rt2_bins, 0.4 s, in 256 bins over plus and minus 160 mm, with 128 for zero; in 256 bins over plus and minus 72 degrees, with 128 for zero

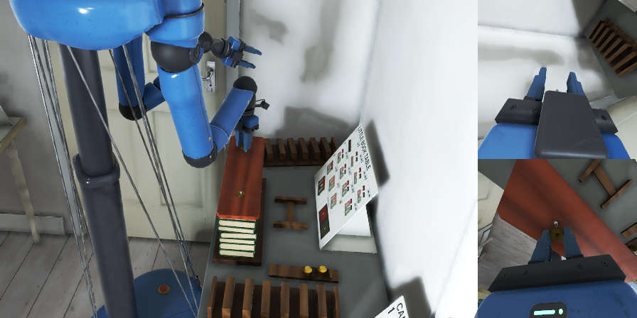R 396 45 248, 0 0 -100, 35 -94 0, 27. L 526 234 475, 91 0 -42, -42 2 -91, 43. Base. Camera -271 -1291 1209, 36 74 -57, 90 -43 2

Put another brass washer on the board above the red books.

0 136 132 121 127 128 128 199 128 128 128 128 128 128 138 128 128 128
